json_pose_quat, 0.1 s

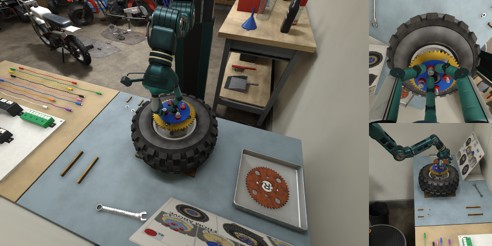R 597 30 220, 0 0 -100, -99 12 0, 23, tips 0 -20 152, 17 10 153, -17 10 152. Base. Camera 961 175 615, -63 -13 -77, -22 98 1
{"arm": {"position": [0.597, 0.030, 0.220], "rotation": [0.001, -0.665, 0.747, 0.002], "gripper": 0.023, "thumb": [0.000, -0.020, 0.152], "index": [0.017, 0.010, 0.153], "middle": [-0.017, 0.010, 0.152]}, "base": [0.000, 0.000, 0.000]}

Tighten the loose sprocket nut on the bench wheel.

{"arm": {"position": [0.596, 0.030, 0.219]}}
